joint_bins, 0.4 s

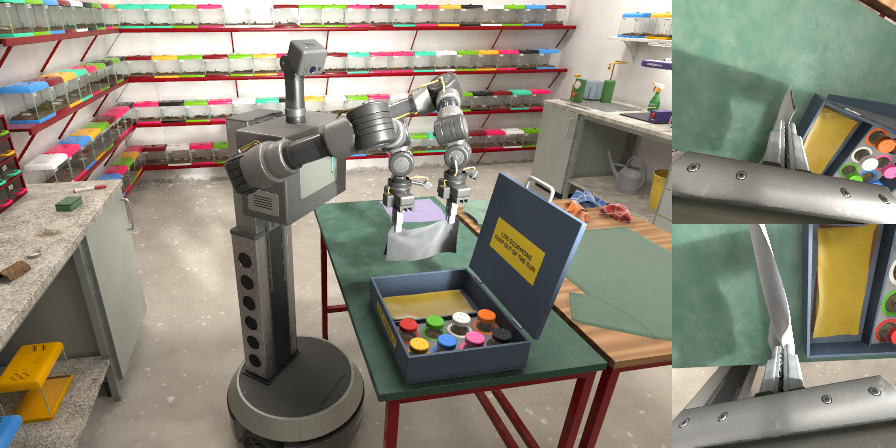R joints 115 -2 -102 112 -69 19 154, 399 13 219, 0 0 -100, 77 -64 -1, 2. L joints 117 19 -116 103 -68 21 -138, 519 155 219, -1 0 -100, 77 -64 0, 2. Torso joints 712. Base. Camera 863 -1143 799, -46 78 -42, 86 50 0

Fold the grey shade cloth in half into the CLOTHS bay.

128 128 128 128 128 128 128 0 128 128 128 128 128 128 128 1 128 128 128 96
